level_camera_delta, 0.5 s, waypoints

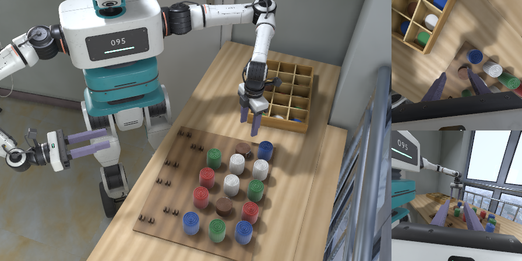R -291 894 800, 94 0 34, 34 0 -94, 44. L 198 1028 982, 0 100 1, 42 0 -91, 67. Base. Camera 1935, 0 73 68, 100 0 0

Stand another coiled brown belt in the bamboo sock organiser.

R500500500 L481524460499502500500 B500500500
